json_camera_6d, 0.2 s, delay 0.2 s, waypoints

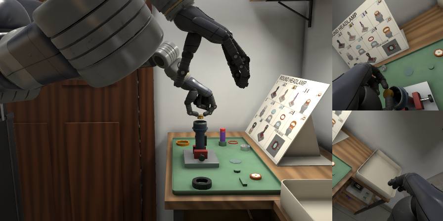R 83 -57 581, 1 98 19, 100 -1 -1, 96, tips 15 -12 123, 21 106 124, 4 106 125, -13 107 122, -28 104 102. L 115 22 1010, 1 98 19, -96 6 -27, 8, tips 18 -31 107, 18 -62 108, 6 -45 64, -10 -42 58, -22 -41 52. Base. Camera 372, -2 -98 -19
{"right": {"position": [0.083, -0.057, 0.581], "rotation": [0.010, -0.190, 0.982, 1.000, -0.011, -0.012], "gripper": 0.096, "thumb": [0.015, -0.012, 0.123], "index": [0.021, 0.106, 0.124], "middle": [0.004, 0.106, 0.125], "ring": [-0.013, 0.107, 0.122], "little": [-0.028, 0.104, 0.102]}, "left": {"position": [0.115, 0.022, 1.010], "rotation": [0.272, 0.177, -0.946, -0.962, 0.063, -0.265], "gripper": 0.008, "thumb": [0.018, -0.031, 0.107], "index": [0.018, -0.062, 0.108], "middle": [0.006, -0.045, 0.064], "ring": [-0.010, -0.042, 0.058], "little": [-0.022, -0.041, 0.052]}, "base": [0.000, 0.000, 0.000]}

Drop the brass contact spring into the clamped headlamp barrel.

{"right": {"position": [0.083, -0.057, 0.580], "rotation": [0.010, -0.190, 0.982, 1.000, -0.012, -0.012], "gripper": 0.096, "thumb": [0.015, -0.012, 0.123], "index": [0.021, 0.106, 0.124], "middle": [0.004, 0.106, 0.125], "ring": [-0.013, 0.107, 0.122], "little": [-0.028, 0.104, 0.102]}, "left": {"position": [0.114, 0.027, 1.009], "rotation": [0.285, 0.179, -0.942, -0.958, 0.070, -0.276], "gripper": 0.000, "thumb": [0.018, -0.033, 0.105], "index": [0.018, -0.057, 0.106], "middle": [0.006, -0.044, 0.065], "ring": [-0.011, -0.042, 0.057], "little": [-0.021, -0.040, 0.053]}, "base": [0.000, 0.000, 0.000]}
